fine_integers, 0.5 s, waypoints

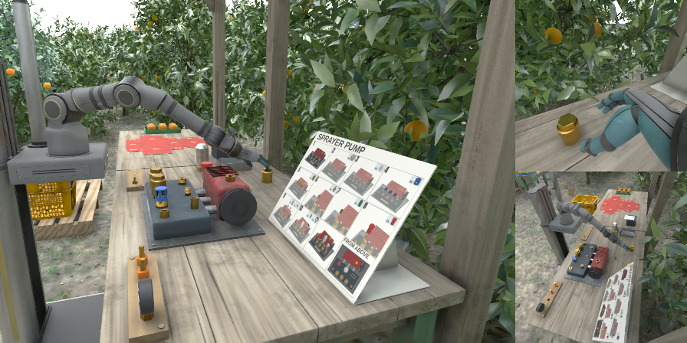R 726 -177 81, 54 46 -71, 64 -77 0, 59, tips 12 3 104, 20 75 106, 5 75 106. Base. Camera 266 -1363 412, 35 90 -27, 94 -35 3
72625,-17656,8106,-25201,-9158,-10401,5939,1226,332,10443,2018,7516,10553,538,7547,10573,0,0,0

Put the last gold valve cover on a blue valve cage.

77595,-14061,4254,-25245,-9177,-10497,5976,1199,305,10443,2072,7515,10539,593,7520,10574,13,13,4
